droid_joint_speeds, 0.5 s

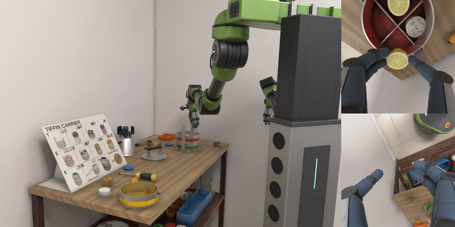R joints 6 8 128 -36 -109 -141, 468 -324 1031, 0 0 -100, -43 90 0, 56, tips 0 -37 145, 12 36 146, -12 36 147. L joints -13 44 60 -1 -63 -168, 764 42 982, -1 -12 -99, 100 -8 0, 35, tips 0 27 145, 12 -23 145, -12 -28 147. Torso joints 660. Base. Camera -950 861 1342, 92 -35 -15, -36 -93 2

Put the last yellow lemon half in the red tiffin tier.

[0.00, 0.00, 0.00, 0.00, 0.00, 0.00, 0.56, 0.000, 0.000, 0.000, 0.000, 0.000, 0.000, 0.000, 0.000, 0.000, 0.01, -0.03, -0.17, 0.00, 0.20, 0.00, 0.84, 0.000, 0.000, 0.000, 0.000, 0.000, 0.000, 0.000, 0.000, 0.000, 0.000, 0.000, 0.000, 0.000]
